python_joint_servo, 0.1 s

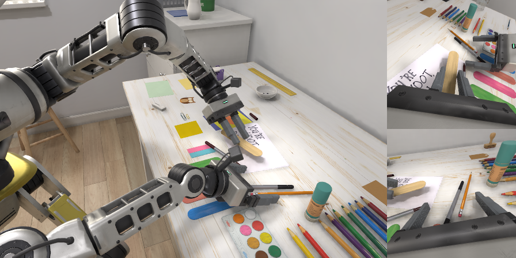R joints 67 -20 -76 45 -146 30 24, 574 285 20, 59 67 -45, 78 -62 9, 110. L joints 121 5 129 102 -73 -78 45, 495 404 54, 69 -36 -62, -46 -89 1, 29. Torso joints 223. Camera 607 -163 488, -34 74 -58, 91 41 -1
right.servo_j([1.177, -0.350, -1.331, 0.789, -2.553, 0.517, 0.413])
right.gripper.move(0.110)
left.servo_j([2.119, 0.087, 2.258, 1.784, -1.273, -1.358, 0.793])
left.gripper.move(0.029)
torso.move(0.223)

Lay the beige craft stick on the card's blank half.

right.servo_j([1.176, -0.354, -1.336, 0.778, -2.553, 0.518, 0.407])
left.servo_j([2.030, 0.002, 2.276, 1.721, -1.124, -1.289, 0.896])
left.gripper.move(0.024)
